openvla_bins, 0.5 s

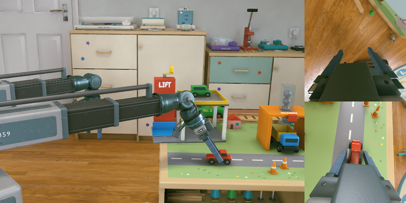R 232 189 1155, 55 81 20, -3 26 -97, 52. L -263 142 1469, -1 97 26, 69 20 -70, 80. Camera 1012, 1 -96 -26

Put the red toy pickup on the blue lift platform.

128 127 128 128 128 128 80 128 127 128 128 128 128 255
